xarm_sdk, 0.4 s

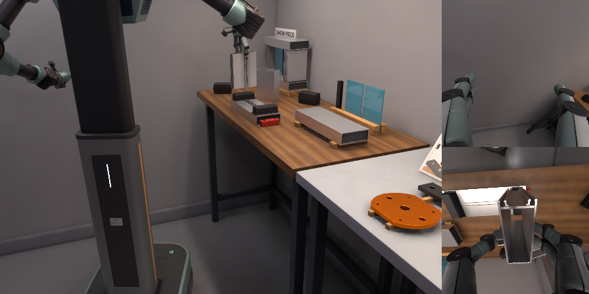R 436 -479 1135, 6 -16 -98, 93 36 0, 46, tips 0 -32 144, 12 32 146, -12 31 146. L 379 331 1057, 98 0 -20, 8 -94 34, 126, tips 0 75 145, 12 -74 147, -12 -74 147. Base. Camera -1343 -481 1386, 93 6 -37, 6 -100 -4
right.set_servo_cartesian([436.1, -479.2, 1134.9, -180.0, 10.1, 110.9])
right.set_gripper_position(311)
right.move_thumb(0.0, -31.7, 144.5)
right.move_index(11.5, 31.6, 146.2)
right.move_middle(-11.5, 31.5, 146.0)
left.set_servo_cartesian([379.0, 331.1, 1057.1, 120.9, -66.5, 61.6])
left.set_gripper_position(850)
left.move_thumb(0.0, 75.1, 145.4)
left.move_index(11.5, -74.1, 146.5)
left.move_middle(-11.5, -74.1, 146.5)
base.move(0.0, 0.0, 0.0)

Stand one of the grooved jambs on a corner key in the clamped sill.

right.set_servo_cartesian([440.4, -475.8, 1109.4, -180.4, 9.7, 111.6])
right.set_gripper_position(212)
right.move_thumb(0.0, -1.6, 133.2)
right.move_index(11.5, 5.7, 138.2)
right.move_middle(-11.5, 6.5, 139.0)
left.set_servo_cartesian([378.8, 331.5, 1057.0, 120.8, -66.4, 61.7])
